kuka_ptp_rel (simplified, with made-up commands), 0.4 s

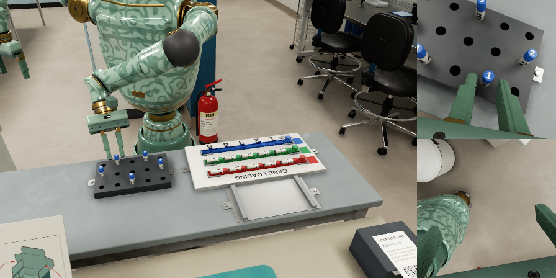R joints 14 124 -26 130 -91 64 -172, 319 -431 966, 0 0 -100, 0 -100 0, 110. L joints 105 19 -119 108 95 -115 -3, 515 162 894, 47 46 -75, 70 -71 0, 24. Torso joints 290. Base. Camera 1077 692 1457, -75 -32 -57, -39 92 0

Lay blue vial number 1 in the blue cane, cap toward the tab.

L: PTP_REL {A1 0.01, A2 -0.04, A3 0.03, A4 0.10, A5 -0.06, A6 -0.01, A7 -0.13}
L: GRIP(0.0)
